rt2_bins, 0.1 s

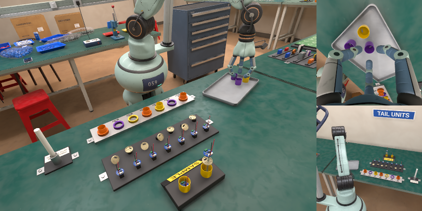R 407 258 61, 1 0 -100, 58 -82 0, 38, tips 0 -27 147, 24 14 147, -23 13 147. Base. Camera 853 -441 439, -72 40 -57, 54 84 -9

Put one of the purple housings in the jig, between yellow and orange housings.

0 128 128 127 128 128 128 185 128 128 128 128 128 128 128 128 128 128 128 128
